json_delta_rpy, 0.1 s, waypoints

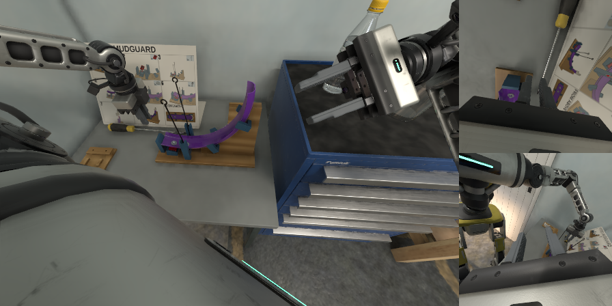R 344 45 1112, -70 66 -26, 44 69 57, 40. L 330 521 874, 9 2 -100, 88 46 9, 16. Base. Head 31 53. Camera 103 39 1261, 52 32 -80, 52 -85 0

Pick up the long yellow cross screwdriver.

{"right": {"position": {"x": 0.5, "y": 0.3, "z": 0.5}, "rotation": {"roll": 0.4, "pitch": -0.6, "yaw": -0.1}}, "left": {"position": {"x": -0.5, "y": 58.3, "z": -10.0}, "rotation": {"roll": 9.7, "pitch": 2.3, "yaw": 0.7}}}
